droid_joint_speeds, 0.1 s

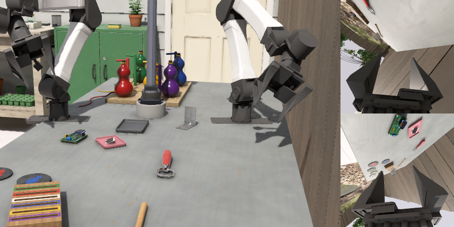R joints -38 -35 126 72 40 -45, 241 -302 166, 61 49 -62, -37 87 32, 75. L joints -26 -23 143 11 47 5, 362 315 115, 79 -37 -48, 9 85 -51, 75. Camera 1512 46 424, -96 1 -27, 1 100 2

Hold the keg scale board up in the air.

[1.36, 0.27, -0.07, -0.46, 1.20, 1.72, 0.00, 0.00, 0.00, 0.00, 0.00, 0.00, 0.00, 0.00]
